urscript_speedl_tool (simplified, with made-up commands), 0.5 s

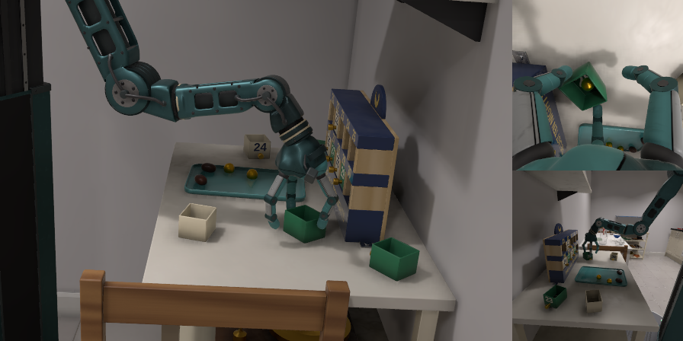R 115 536 1208, 1 100 2, -92 0 38, 86, tips 0 -52 153, 44 25 152, -44 26 153. Base. Camera 583, 2 35 94, 100 -7 0

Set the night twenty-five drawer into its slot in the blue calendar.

speedl(in_tool([-0.012, 0.006, -0.061, 0.05, -0.04, 0.45]), a=5)
rq_move(113)
set_thumb([0.000, 0.007, 0.000])
set_index([-0.004, -0.003, 0.000])
set_middle([0.004, -0.001, 0.000])
set_base([0.000, 0.000, 0.000])
